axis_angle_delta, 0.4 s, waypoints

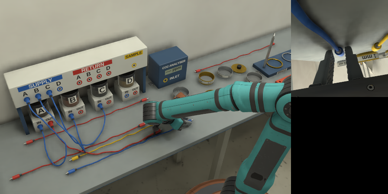R 391 90 16, 10 -79 -60, 99 13 0, 20. Camera -466 633 1056, 69 -27 -67, -36 -93 1

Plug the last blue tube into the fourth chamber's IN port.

position: 0.0 0.0 -0.1; rotation: 0.98 0.14 0.11 0.1; gripper: 0.0
